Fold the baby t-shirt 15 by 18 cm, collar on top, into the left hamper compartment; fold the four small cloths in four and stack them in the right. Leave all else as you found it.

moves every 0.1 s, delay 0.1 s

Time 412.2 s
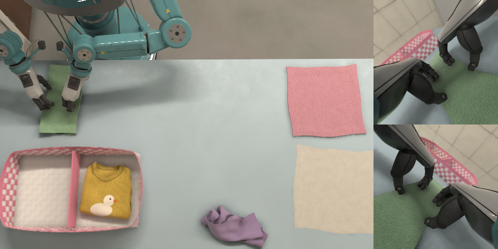C576 R378808353517598499519496402045t515517624i521577625m504576625e293760395 L399807352482598501530504595045t515483624i521423626m504423625e487766391

Rt499500500
Rm500501500
Lm499500500
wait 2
Rt500505500i500495500m500495500 Lt500495500i500505500m500505500
hold
Li500506500
R500503500t500505500i500495500m500496500 Lt500495500i500506500m500505500
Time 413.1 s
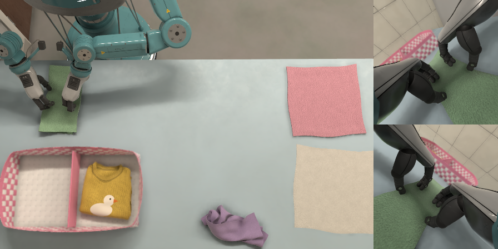C576 R378808353517598499519496402038t515520624i521573625m504573625e293760395 L399807352482598501530504595038t515480625i521427626m504427625e487766391

Rm500496500 Li500506500m500505500
Rt500504500i500495500m500496500 Lt500495500i500506500m500505500
Rt500505500i500495500m500496501 L500503500t499495500i500506500m500505500
Rt499505500i500495500m500496501 Lt499495500i500506500m500505500
